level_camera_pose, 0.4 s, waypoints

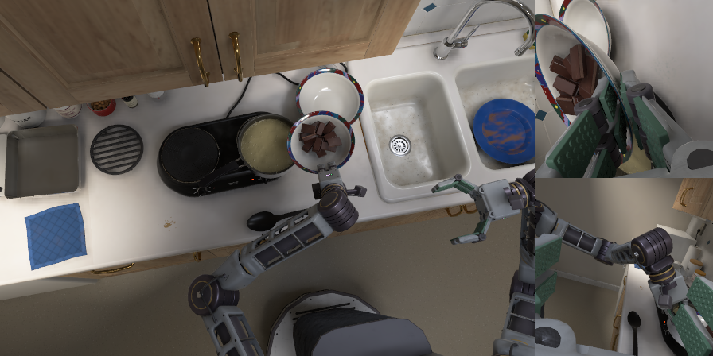R 399 934 164, -97 7 -24, -24 4 97, 112. L 169 1136 325, 2 77 64, 26 62 -74, 7. Camera 1368, 0 97 26, 100 0 0
R600733291403507476476504597112 L542784331502577564526562426007

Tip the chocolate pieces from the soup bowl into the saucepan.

L542783331502575566525564427000
